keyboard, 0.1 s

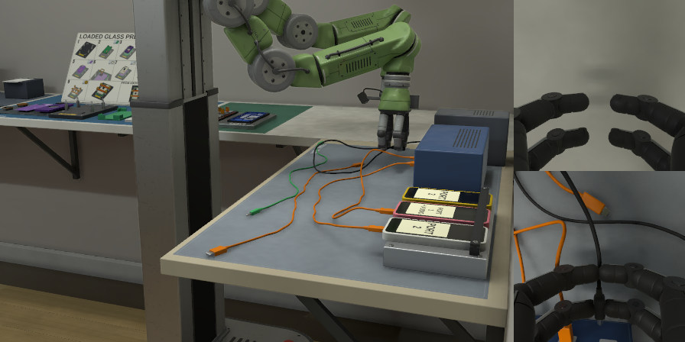R 311 361 1479, -6 99 -13, 38 15 91, 0, tips 19 -6 130, 18 7 131, -18 11 130, -18 -11 130. L 398 332 1914, 0 100 0, 37 0 93, 18, tips 18 16 130, 18 -17 130, -18 -17 130, -18 17 130. Base. Camera 1251, 0 26 96, 100 2 0

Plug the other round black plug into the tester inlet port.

R> d9 f3 s3 L> x1
